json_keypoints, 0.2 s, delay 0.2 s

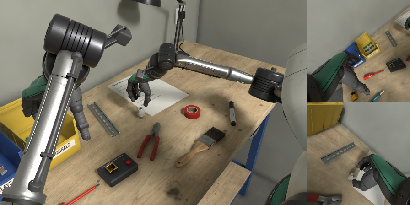R 644 -172 79, 0 0 -100, 100 0 0, 39, tips 16 21 124, 21 75 125, 4 76 125, -12 77 122, -28 79 109. L 492 200 294, 0 0 -100, -100 0 0, 96, tips 15 12 123, 21 -106 124, 4 -106 125, -13 -107 122, -28 -104 102. Camera 95 410 626, 53 -63 -57, -77 -63 -1
{"right": {"points": [644.2, -172.0, 198.8, 614.3, -172.0, 78.8, 673.7, -172.0, 78.7], "thumb": [15.5, 20.7, 123.9], "index": [21.0, 74.7, 125.3], "middle": [4.0, 75.6, 125.0], "ring": [-12.4, 77.1, 121.8], "little": [-27.5, 79.2, 109.3]}, "left": {"points": [492.5, 199.8, 413.7, 434.4, 199.8, 293.8, 550.4, 199.8, 293.7], "thumb": [15.1, 12.0, 123.1], "index": [21.1, -105.7, 124.2], "middle": [4.0, -106.2, 125.3], "ring": [-12.5, -106.9, 121.5], "little": [-28.1, -104.4, 102.2]}}

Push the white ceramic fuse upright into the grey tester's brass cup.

{"right": {"points": [644.5, -172.3, 189.7, 612.3, -172.3, 69.8, 676.6, -172.3, 69.7], "thumb": [15.3, 16.8, 124.1], "index": [20.9, 77.0, 125.4], "middle": [4.1, 76.5, 125.2], "ring": [-12.5, 76.9, 121.7], "little": [-27.5, 79.0, 109.3]}, "left": {"points": [492.5, 200.0, 413.7, 434.4, 200.0, 293.7, 550.4, 199.9, 293.6]}}
